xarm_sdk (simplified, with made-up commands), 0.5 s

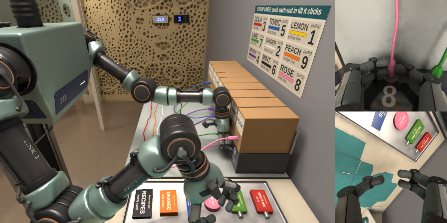R 555 -299 167, 40 0 -92, 76 56 33, 25, tips 0 -22 130, 12 20 131, -12 21 131. L 662 117 33, 10 -9 -99, 2 100 -9, 8, tips 0 14 130, 12 -11 131, -12 -11 131. Base. Camera 456 -588 592, -4 88 -47, 100 3 -3
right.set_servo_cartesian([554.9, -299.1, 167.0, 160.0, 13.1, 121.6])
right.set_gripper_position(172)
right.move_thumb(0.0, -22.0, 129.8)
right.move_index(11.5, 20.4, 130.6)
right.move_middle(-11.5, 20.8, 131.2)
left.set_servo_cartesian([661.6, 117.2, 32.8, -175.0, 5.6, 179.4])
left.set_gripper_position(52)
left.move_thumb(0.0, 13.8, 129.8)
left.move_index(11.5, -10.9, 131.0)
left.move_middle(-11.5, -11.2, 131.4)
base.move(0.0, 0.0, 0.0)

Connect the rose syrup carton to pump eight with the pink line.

right.set_servo_cartesian([556.2, -299.1, 166.1, 160.1, 13.0, 121.6])
right.set_gripper_position(174)
right.move_thumb(0.0, -22.3, 129.8)
right.move_index(11.5, 20.5, 130.5)
right.move_middle(-11.5, 20.9, 131.1)
left.set_servo_cartesian([678.0, 118.4, 34.1, -175.0, 6.2, 179.5])
left.set_gripper_position(0)
left.move_thumb(0.0, -5.9, 114.7)
left.move_index(11.5, 6.0, 120.0)
left.move_middle(-11.5, 5.8, 119.4)
base.move(-0.3, 0.0, 0.0)
